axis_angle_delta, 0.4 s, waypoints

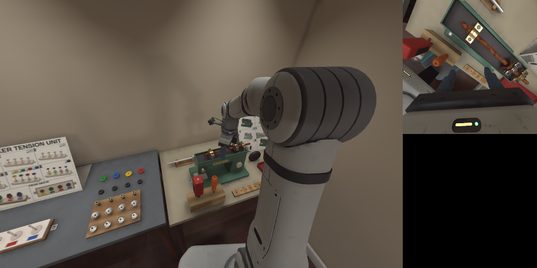R 501 9 272, 0 1 -100, 87 -49 0, 66. Base. Camera 10 147 767, 79 -3 -62, -4 -100 0

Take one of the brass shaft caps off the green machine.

position: 7.6 -8.7 0.1; rotation: -0.02 0.00 1.00 28.0
base: 0.0 0.0 0.0
